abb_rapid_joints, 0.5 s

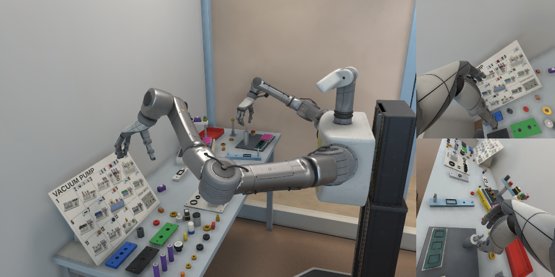R joints 25 77 6 79 101 -94 -49, 552 -629 936, -1 -2 -100, 63 78 -2, 41, tips 14 22 134, 26 79 135, 6 79 136, -11 43 71. L joints 80 61 -45 93 69 -90 45, 743 300 1113, 0 0 -100, -100 0 0, 104, tips 9 10 133, 25 -112 135, 6 -113 135, -11 -113 131. Torso joints 596. Base. Camera 145 1240 1583, 31 -88 -36, -95 -31 -5
T_ROB_R: MoveAbsJ [25.4,77.0,5.5,79.3,101.4,-93.9,-48.6], vmax, fine, tool0;
T_ROB_R: g_MoveTo 40.7;
T_ROB_R: Set_thumb [13.9,22.1,134.1];
T_ROB_R: Set_index [25.9,79.2,135.3];
T_ROB_R: Set_middle [6.5,78.8,135.8];
T_ROB_R: Set_ring [-10.6,43.3,71.3];
T_ROB_L: MoveAbsJ [80.1,61.3,-45.3,92.9,69.0,-89.7,44.6], vmax, fine, tool0;
T_ROB_L: g_MoveTo 103.7;
T_ROB_L: Set_thumb [8.8,9.9,133.1];
T_ROB_L: Set_index [24.9,-112.4,134.9];
T_ROB_L: Set_middle [6.5,-112.6,135.3];
T_ROB_L: Set_ring [-11.3,-113.2,131.3];
Set_torso [595.6];
Set_base [0.0,0.0,0.0];

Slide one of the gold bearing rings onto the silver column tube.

T_ROB_R: MoveAbsJ [28.3,78.2,5.3,78.3,102.2,-96.2,-47.4], vmax, fine, tool0;
T_ROB_R: g_MoveTo 40.9;
T_ROB_R: Set_thumb [13.6,21.5,134.1];
T_ROB_R: Set_index [25.9,79.3,135.3];
T_ROB_R: Set_middle [6.4,78.4,135.8];
T_ROB_R: Set_ring [-10.6,43.6,70.6];
Set_base [0.0,0.2,0.0];
